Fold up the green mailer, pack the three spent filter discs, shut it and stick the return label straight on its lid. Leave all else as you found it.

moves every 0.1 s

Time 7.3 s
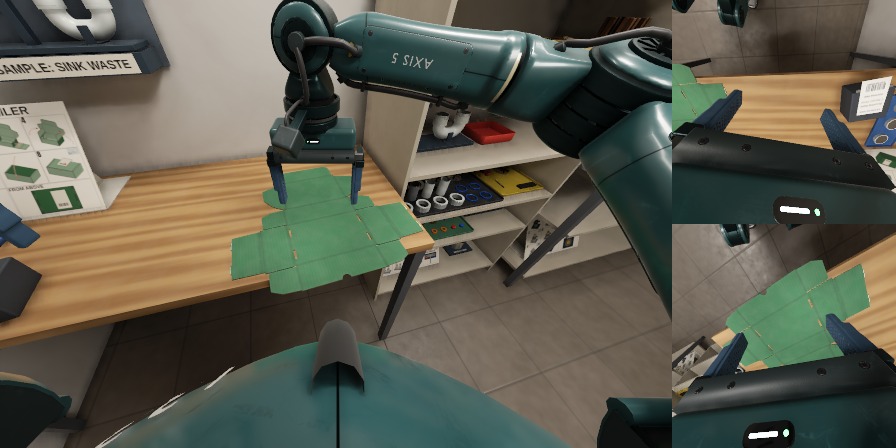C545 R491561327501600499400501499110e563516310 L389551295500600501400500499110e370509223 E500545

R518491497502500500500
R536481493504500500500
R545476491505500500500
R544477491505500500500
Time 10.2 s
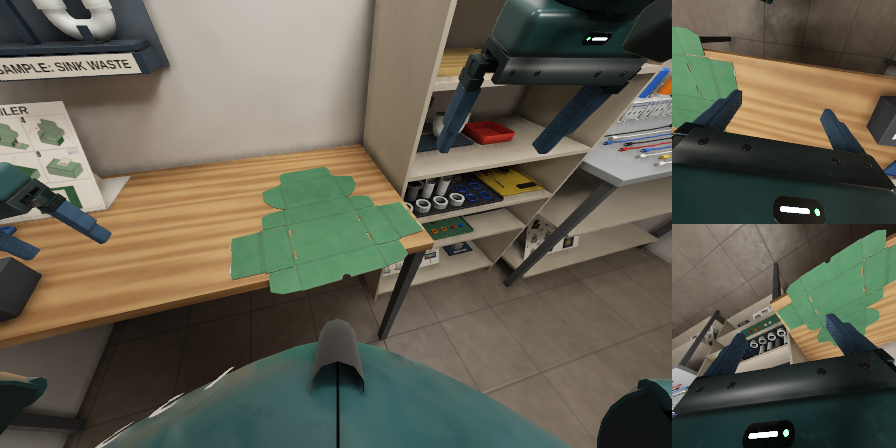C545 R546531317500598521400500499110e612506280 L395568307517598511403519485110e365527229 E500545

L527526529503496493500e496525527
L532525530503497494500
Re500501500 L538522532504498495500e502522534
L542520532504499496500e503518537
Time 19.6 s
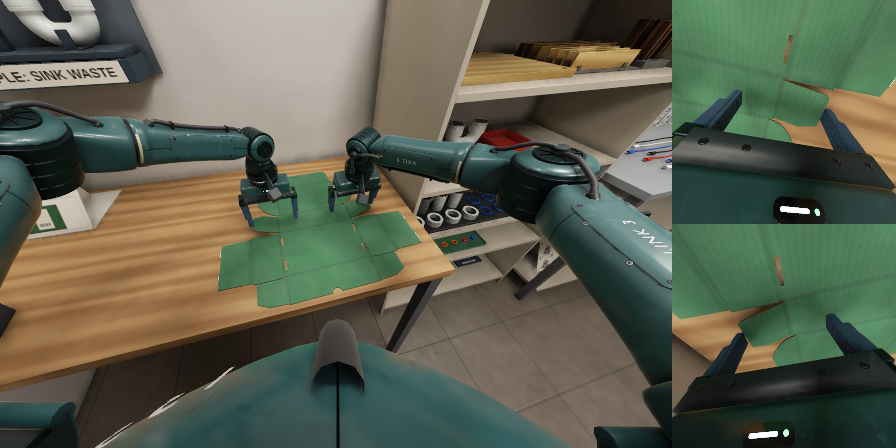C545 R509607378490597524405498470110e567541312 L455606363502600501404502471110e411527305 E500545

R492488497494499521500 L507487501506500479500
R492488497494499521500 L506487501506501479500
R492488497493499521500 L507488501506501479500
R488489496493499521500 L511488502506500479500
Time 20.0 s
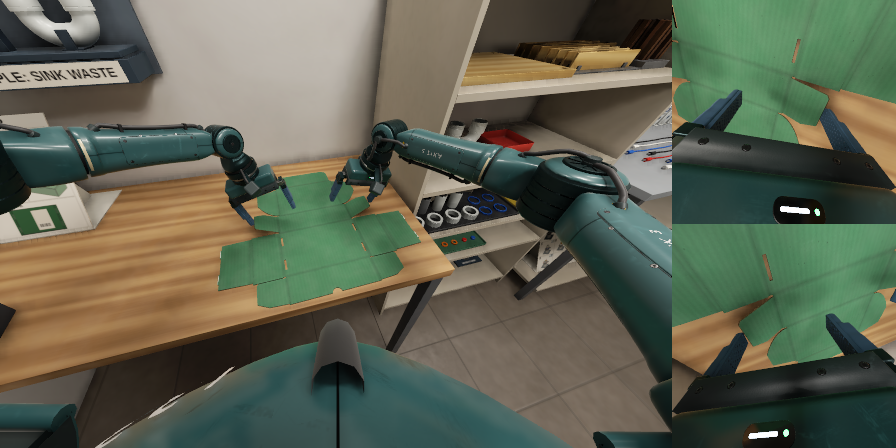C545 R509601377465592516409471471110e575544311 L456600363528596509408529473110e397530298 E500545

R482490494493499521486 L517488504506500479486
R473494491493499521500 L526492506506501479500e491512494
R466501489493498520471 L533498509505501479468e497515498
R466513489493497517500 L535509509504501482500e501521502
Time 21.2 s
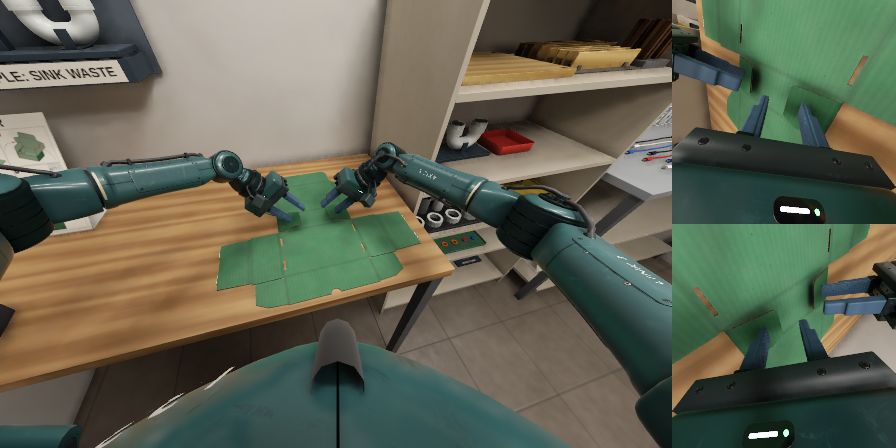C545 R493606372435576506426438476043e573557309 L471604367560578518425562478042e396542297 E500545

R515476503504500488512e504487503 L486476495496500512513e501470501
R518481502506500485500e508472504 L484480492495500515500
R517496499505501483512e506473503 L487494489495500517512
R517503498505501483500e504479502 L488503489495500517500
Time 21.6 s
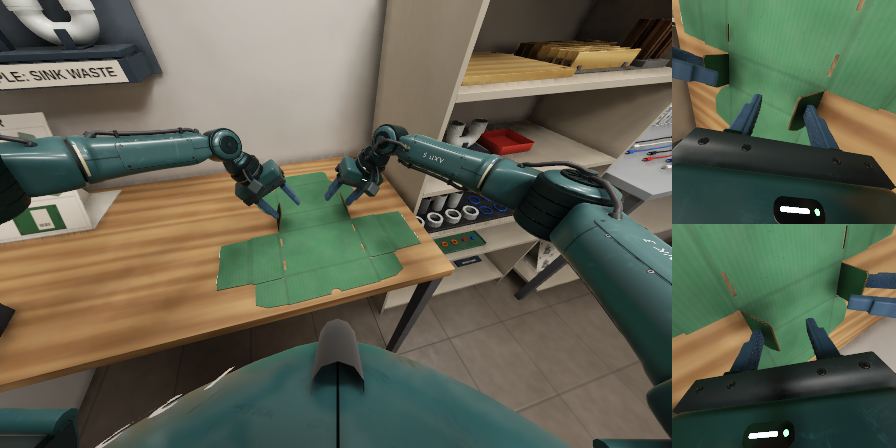C545 R500600373452587512415456472064e576547310 L465598364543590512414544474064e397531298 E500545

R516504496505500483513e502484501 L489503489495500517513
R517503497505500483500 L489504488495500518500
R517503497505500483514 L488503487495500518514
R517503493505500483500 L488503485495500517500
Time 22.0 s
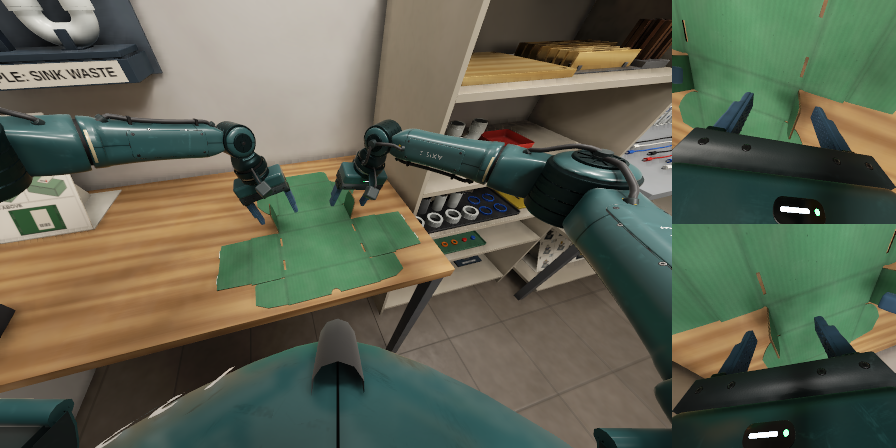C545 R507601372474595519407481470086e576541310 L460599359518598506406519472086e402525301 E500545

R518504488505500484514 L491503480495500516514
R519505475504500488500 L499504468496500512500
R519506461502500493511 L506504458498500507511e498488496
R518505453 L510505451499500503500e493488493
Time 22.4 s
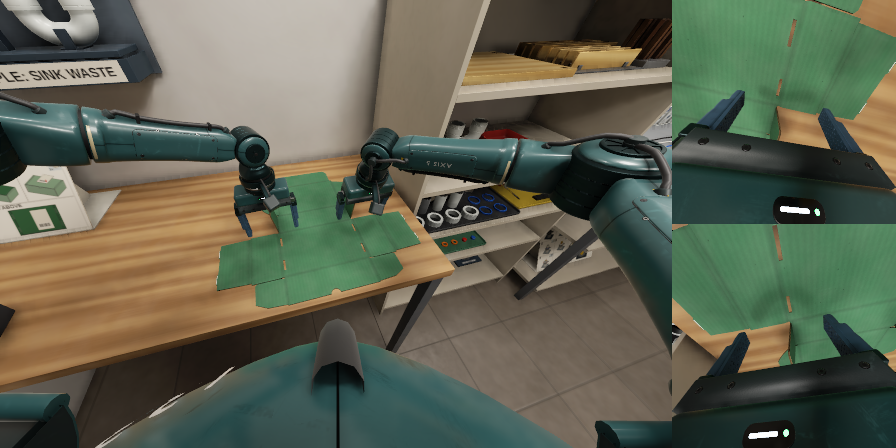C545 R514603362491596525405499469108e582536308 L459601346501600501404501471108e404520300 E500545

R517504451 L512504450e491490492
R518502451499500501500 L512502450500500498500e489493491
R520501452498500502500 L510500450500500497500e487494490
R522499453498500504500 L509499449501500496500e487494489
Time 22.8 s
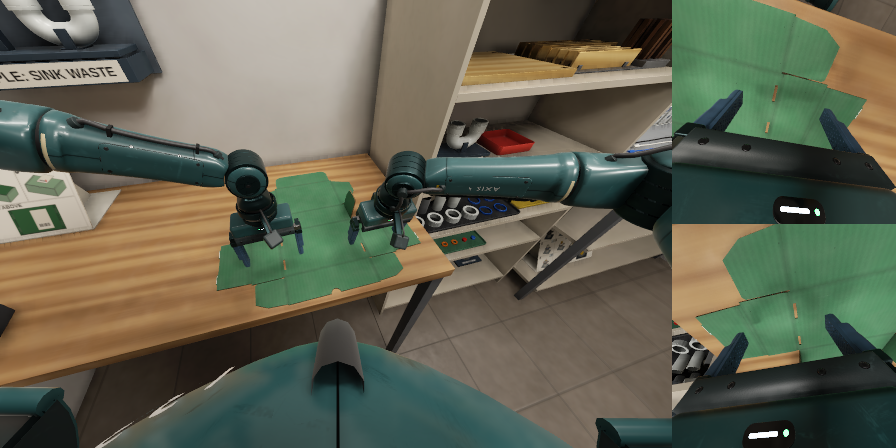C545 R523603341490596525405498469108e597535302 L464602325502600501404502471108e400516297 E500545

R521498456498500504500 L507499452501500496500e488495490
R513498472 L505499469
R504499490499500501500
hold
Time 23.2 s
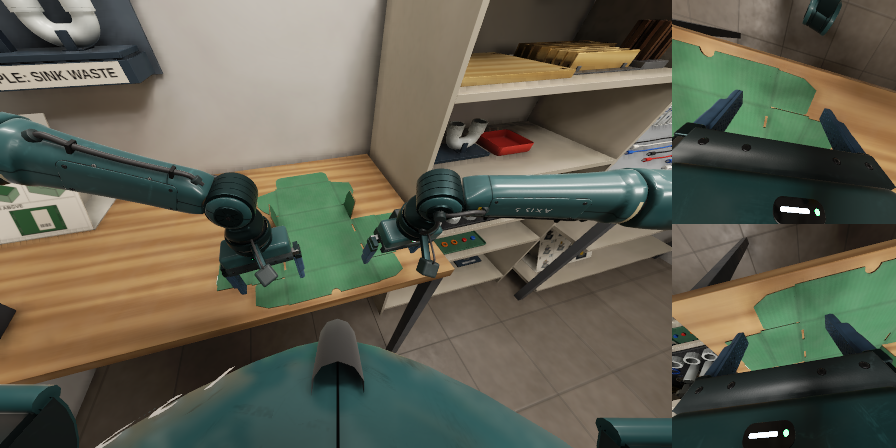C545 R528603329487596523405494469108e607535295 L466602311506600503405506471108e397515294 E500545

L500500501
R499502500 L500502500
R497513499 L500513501500501500500
R495525498500501500500 L500525502
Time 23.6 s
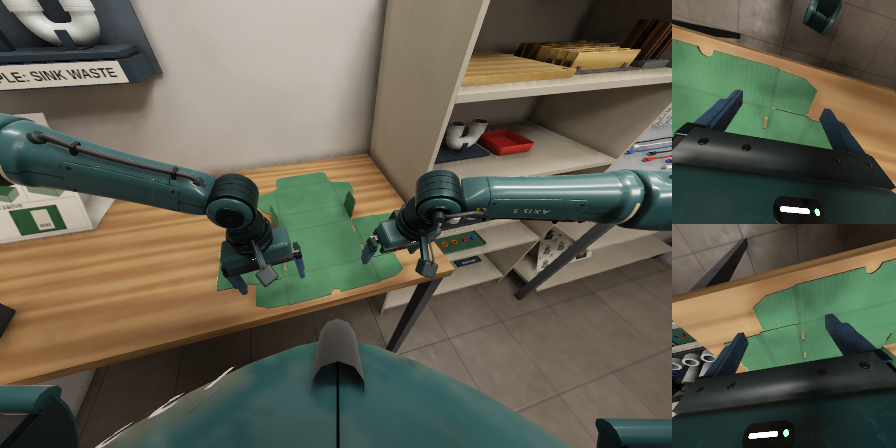C545 R528604329486596523405494469108e606537295 L466602312506600502404506471108e397516295 E500545

R495525498 L500525501499501500500
R497517499500501500500 L501517501
R496509499 L504509501
R494505498 L507505502
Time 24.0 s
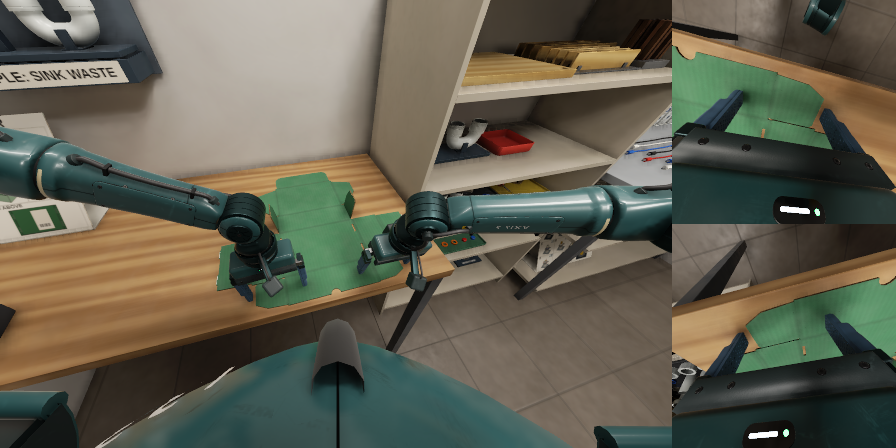C545 R526612329487596523405494471108e604541297 L467611312506600501404506472108e399521298 E500545

R491503497 L509502502
R489503496 L509501503
R491503497 L507501502
R492502497
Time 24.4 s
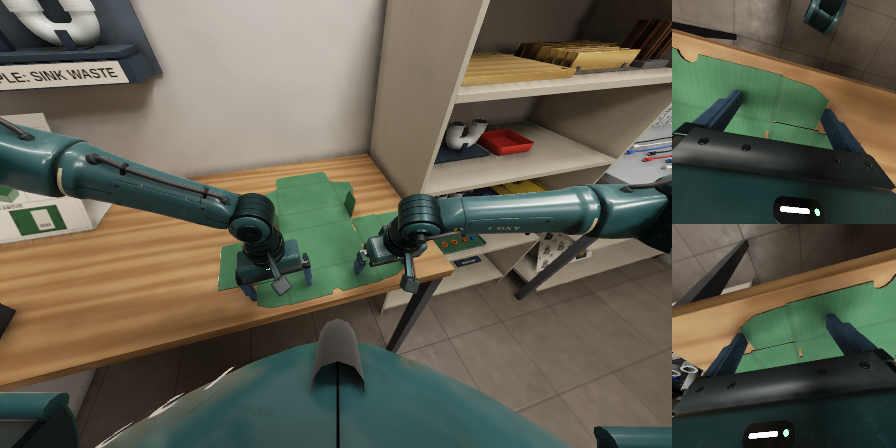C545 R525613328489596524404497471110e602541298 L469612313504600501404504472110e402521300 E500545

hold
hold
R492499497501499496500 L505498502499500504500
R492496497502499490500 L506495502498501510500e528491512
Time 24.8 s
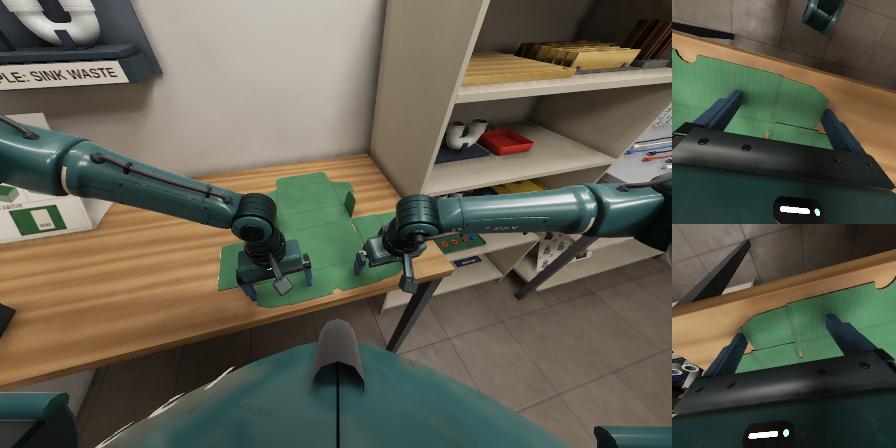C545 R525613328494597525404501472110e600540300 L469612313500600500404500472110e404520301 E500545

R491491497502499494500 L507491503498501507500e522489508
R491489496500498502500 L508488503500501500500
R491486496497498511500 L508486503503500490500
R491486497495499517500 L507485502505500483500
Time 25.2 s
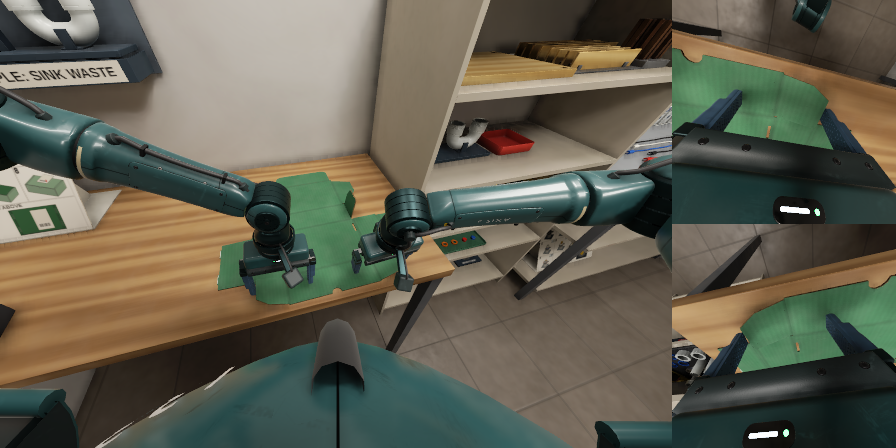C545 R524608328496596526404504471110e598538301 L470607313496600498404495472110e407516301 E500545

R492487497494499520500 L507486502506500479500
R492488497494499521500 L506487502506500479500
R493488497494499522500 L507487502506500478500
R492488497493499522500 L508488502506500478500
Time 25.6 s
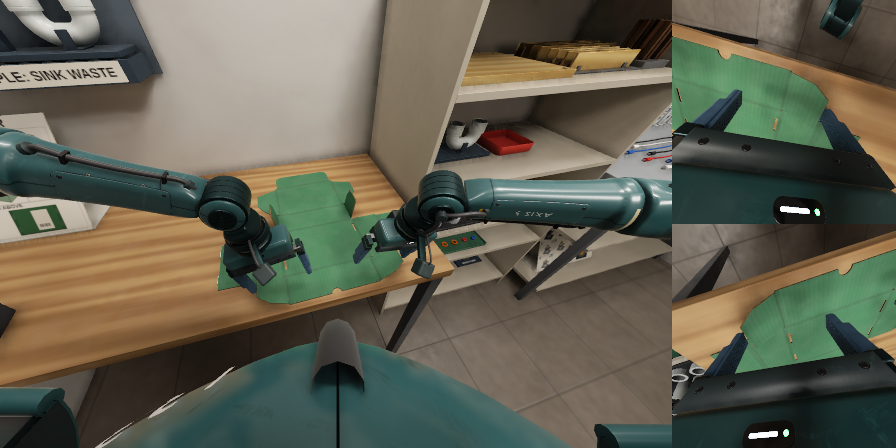C545 R523602328472594519407478472110e609539293 L470602313521598506406522473110e391519291 E500545

R487489496493499522500 L512488503506500478500
R481490494494499522486e510508488 L518489505506500478486
R472494491494499522500e506510493 L527491507506500477500
R465501489493498522471 L534497509506501477468
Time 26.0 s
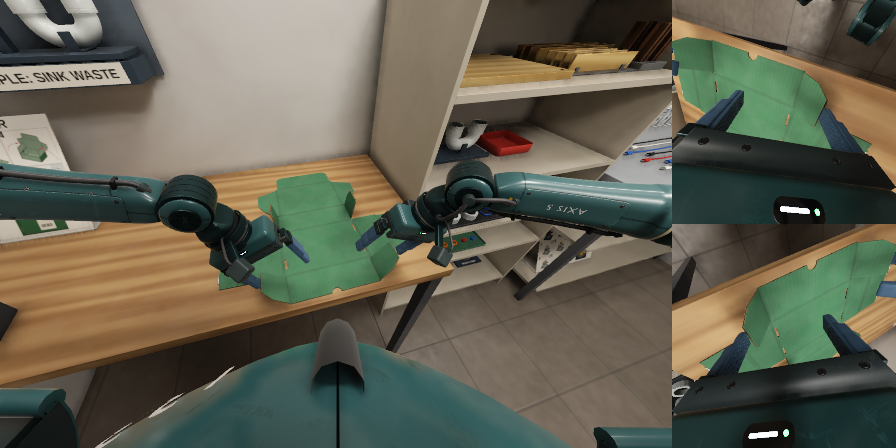C545 R521595328451586515414456474098e615540288 L472595315542590513414544475101e382523284 E500545

R503505504499500499500 L500502503499500500500
L489512501497499506515
hold
hold
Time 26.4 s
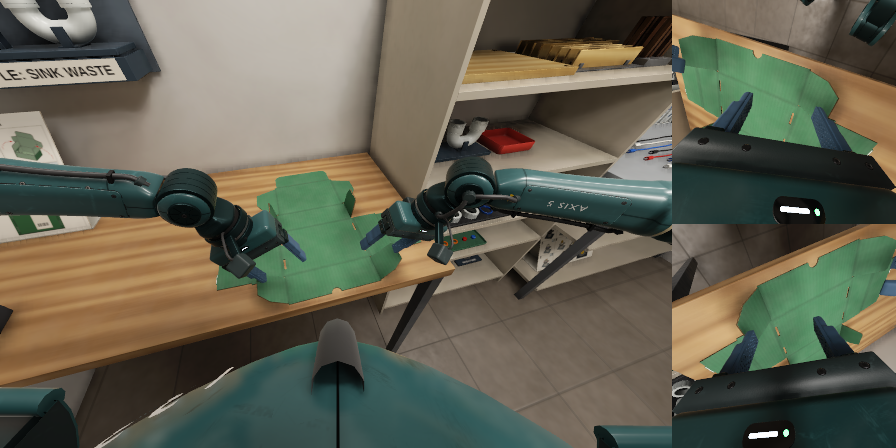C545 R522595328454588514413458475078e614539286 L472594314540591512413542474083e382522282 E500545

hold
hold
R514498502499499503500 L487498495500501497475
R525498504499498505500 L475499490500501495500
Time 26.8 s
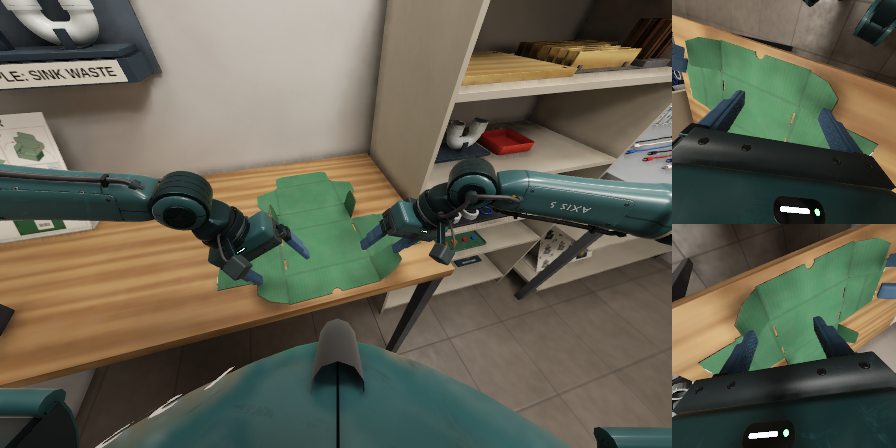C545 R523595328451586513414455475078e616540285 L471594314543589513414545475101e380524279 E500545

R520508504499498505500 L477509491501500495500e478512470
R506519502498499504500 L490520495501500495500e490511486
R494521498498500503500 L504520501
R485513496 L514513505
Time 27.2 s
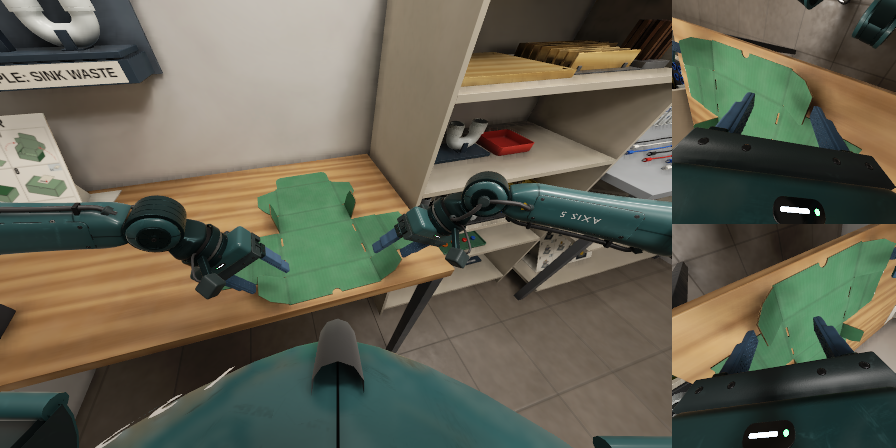C545 R528601329446583510418449474078e619543281 L466600312549586514418551476078e374529272 E500545

R480501494500500502500 L520502506501500498500
R478493493499500504497 L522494507501500496500
R473491491498500508500 L526490508502500493500
R470494491497500509486 L529491508503500491484
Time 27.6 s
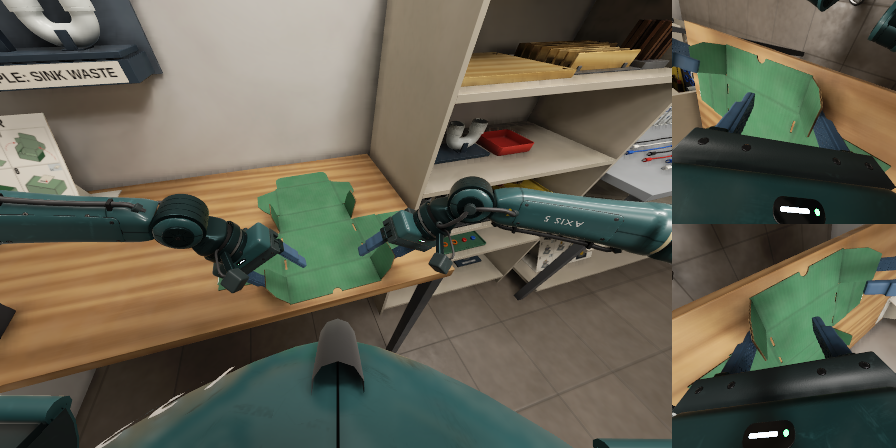C545 R520600326442581510420446475076e616545284 L474599314553584515420555477078e379528280 E500545

R473501492497500508500e492505509 L528499508503500492500
R478508493498499506479 L524507507502500494468
R484515495 L517515505501500496500
R489519497500500501489 L511518503500500498482e511510512
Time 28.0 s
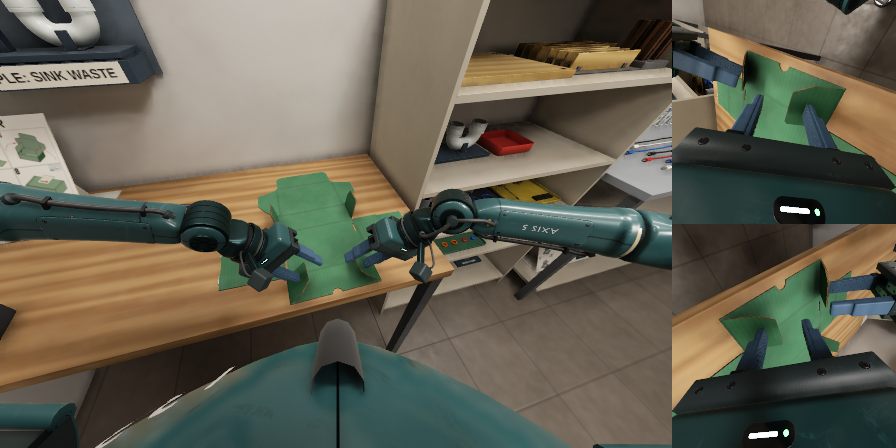C545 R509602323434575506426437477046e612548288 L485601318561577517426564479052e384532286 E500545

R494515499 L506515502e508504509
R500506500501500499503 L502507501500500501500e505500505
R508489502502500493500 L492490498498500507500
R515477504503500488509 L485476496497500513506
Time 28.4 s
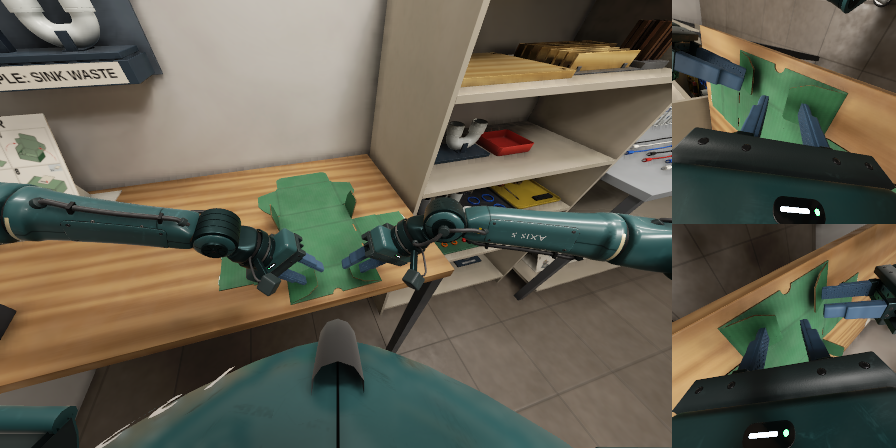C545 R508605323437577508424440476045e611548289 L485603318559579516424561478043e386531288 E500545

R516482507505500484500 L484481495498499516500
R514498509505500483506 L486497495500499517505
R512506511505500482500 L487505496501498517500
R512507511505501482506 L488506496501498517504
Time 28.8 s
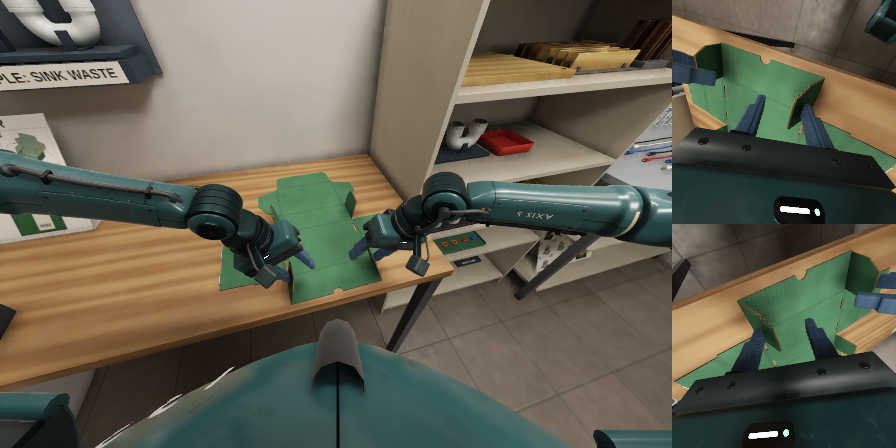C545 R514601326457589514412462472057e608541293 L479599316538591517412541475051e390523290 E500545

R512506511506501482500 L488505496501498517500e521485513
R513507512505500482510 L487505497501499517500e521484512
R511506516505500483500 L487505497502499517500e523485512
R508506521505500484519 L488506497503498517500
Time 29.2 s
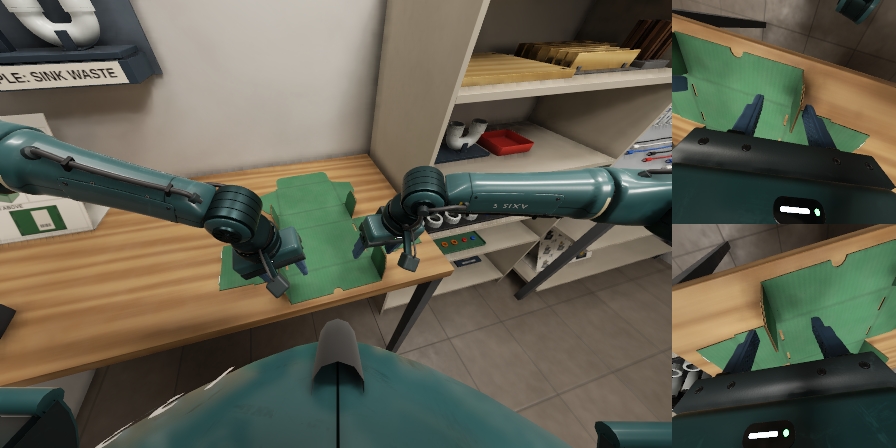C545 R519604332481596521405488470073e601537299 L474601314514597519405519474055e398516296 E500545

R499506531504500489500 L490506498505498516500
R490506540502500494526 L492506499509498514494
R485507544 L495506501512499511500
R484508542500500500511e471503515 L498506502515499508486
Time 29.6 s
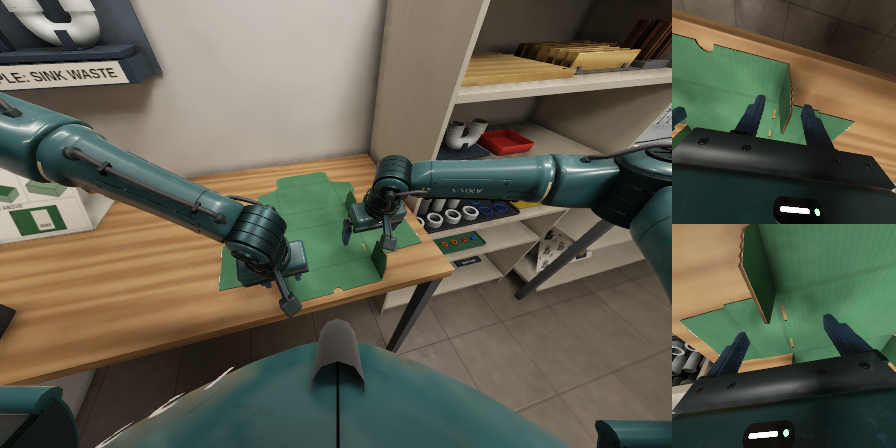C545 R517606347492597525405500470108e589537306 L471604314494595531404502472049e409514301 E500545

R488511529 L500506502516499506500
R493513515 L501506502516500505493
R498515506 L501506502516500505500e526515513
R500515503 L501505502516500504500e522523512
